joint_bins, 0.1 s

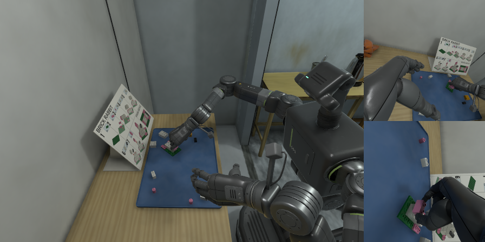R joints 103 50 -92 106 54 -59 13, 614 -214 60, 35 -36 -87, 73 68 1, 15, tips 15 25 124, 15 66 125, 7 45 63, -10 42 56, -22 42 51. L joints 87 54 -28 109 93 -77 75, 501 166 336, 0 -84 -54, -100 -3 4, 96, tips 15 12 123, 21 -106 124, 4 -106 125, -13 -107 122, -28 -104 102. Torso joints 164. Camera 597 504 789, -3 -78 -62, -99 8 -6

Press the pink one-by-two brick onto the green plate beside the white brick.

128 128 128 129 126 127 130 0 128 128 128 128 128 128 128 128 128 128 128 128 128 128 128 128 128 128 128 128 128 128 255 128 128 128 128 128 128 128 128 128 128 128 128 128 128 128 128
